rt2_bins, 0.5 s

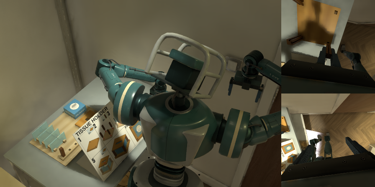R 360 -209 1133, 0 0 -100, 0 -100 0, 110. L 417 211 850, 0 0 -100, -23 -97 0, 15. Base. Camera -733 -196 2117, 66 30 -69, 39 -92 -3

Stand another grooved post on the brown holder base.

0 128 128 128 128 128 128 0 128 128 111 128 128 128 254 128 128 128
